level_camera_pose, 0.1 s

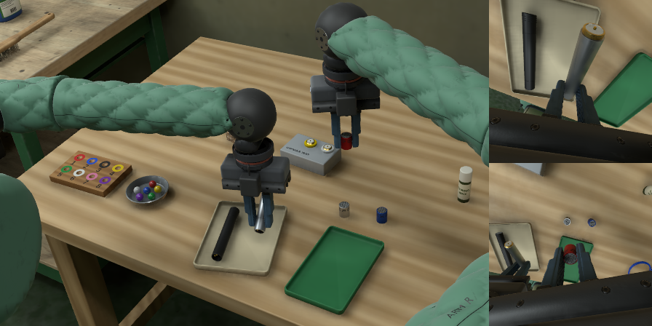R 101 716 1004, 0 100 0, 100 0 -5, 19. L -60 828 942, -1 100 -10, 96 -2 -27, 19. Camera 900, -6 60 80, 99 11 0
R525679501500600500600500495019 L485707485499600490596498473019

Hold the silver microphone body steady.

R521677500500600500600500502013 L486707487504600505596497472000
